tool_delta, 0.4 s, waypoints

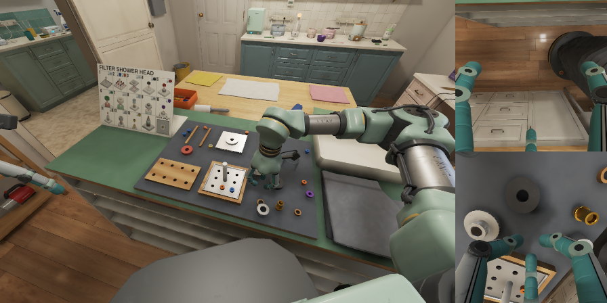R 117 492 349, 0 100 0, -36 0 -93, 26, tips 0 -21 146, 18 11 146, -18 11 147. L -421 296 174, 0 100 0, 98 0 22, 142, tips 0 82 147, 71 -41 147, -71 -41 147. Base. Head -13 45. Camera 557, 0 70 71, 100 0 0

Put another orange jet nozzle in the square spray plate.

R594449497500501509499t500500500i500500500m500500500 L500500500500500500500 B500500500
